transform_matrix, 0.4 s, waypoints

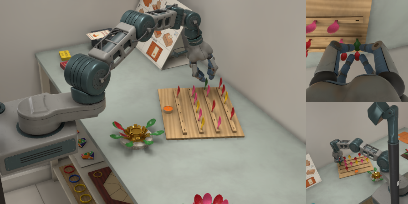R 796 109 88, 29 -13 -95, 90 37 23, 27, tips 0 -23 157, 23 0 158, 0 23 157, -23 0 158. Base. Camera -285 -1374 1085, 42 74 -53, 88 -48 1
matrix: -0.316 0.903 0.292 0.796 0.921 0.365 -0.132 0.109 -0.226 0.228 -0.947 0.088; gripper: 0.027; thumb: 0.000 -0.023 0.157; index: 0.023 0.000 0.158; middle: 0.000 0.023 0.157; ring: -0.023 0.000 0.158
base: 0.000 0.000 0.000

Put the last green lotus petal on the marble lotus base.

matrix: -0.313 0.904 0.291 0.799 0.924 0.361 -0.127 0.108 -0.220 0.229 -0.948 0.065; gripper: 0.017; thumb: 0.000 -0.019 0.157; index: 0.018 0.000 0.158; middle: 0.000 0.018 0.157; ring: -0.017 0.000 0.158
